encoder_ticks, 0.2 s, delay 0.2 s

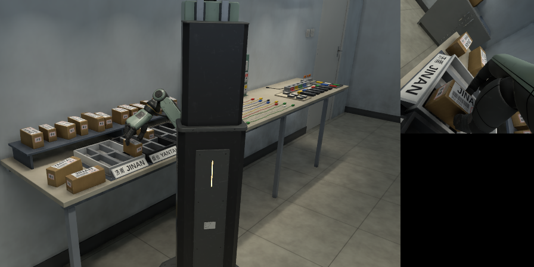R joints -32 -5 125 48 -104 -86, 286 314 25, 14 29 -95, -67 73 13, 25, tips 20 25 148, 20 85 150, 8 54 76, -14 51 68. Torso joints 673. Base. Camera -1389 237 666, 93 -14 -34, -14 -99 3
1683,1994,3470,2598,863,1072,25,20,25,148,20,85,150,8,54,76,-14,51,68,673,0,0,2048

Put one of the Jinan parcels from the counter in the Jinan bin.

1680,1998,3415,2589,875,1058,10,20,35,147,21,75,148,8,53,76,-14,51,68,673,0,0,2048
